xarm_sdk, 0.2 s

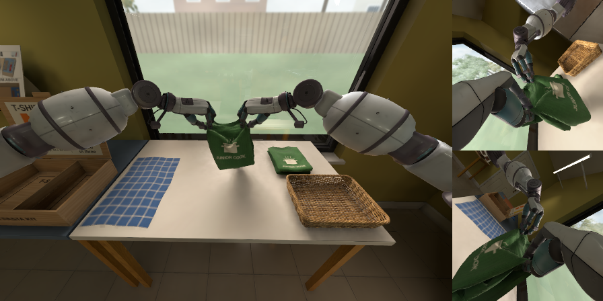R 820 -82 306, 47 31 -83, 7 92 39, 0, tips 19 46 154, 28 65 155, 6 62 154. L 820 78 303, 47 -29 -83, -11 92 -38, 0, tips 21 -45 154, 29 -65 155, 6 -63 153. Base. Head 0 35. Camera 232 0 581, 82 0 -57, 0 -100 0
right.set_servo_cartesian([820.3, -81.5, 305.5, 154.7, 24.1, 164.8])
right.set_gripper_position(0)
right.move_thumb(19.3, 46.2, 153.8)
right.move_index(27.7, 65.2, 154.9)
right.move_middle(6.1, 62.4, 154.4)
left.set_servo_cartesian([819.8, 77.5, 302.7, -155.3, 23.6, -163.0])
left.set_gripper_position(0)
left.move_thumb(21.4, -44.8, 153.9)
left.move_index(28.9, -64.6, 155.5)
left.move_middle(6.1, -62.5, 153.3)
base.move(0.0, 0.0, 0.0)
head.move(0.0, 34.9)

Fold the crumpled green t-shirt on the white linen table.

right.set_servo_cartesian([848.2, -81.6, 297.5, 155.3, 24.3, 165.5])
right.move_thumb(24.3, 75.3, 142.4)
right.move_index(29.2, 47.5, 147.9)
right.move_middle(6.7, 53.8, 150.0)
left.set_servo_cartesian([848.7, 77.5, 294.7, -155.8, 23.7, -164.2])
left.move_thumb(24.3, -74.2, 142.3)
left.move_index(28.7, -43.1, 146.3)
left.move_middle(6.5, -56.4, 150.0)
base.move(0.1, -0.1, 0.0)
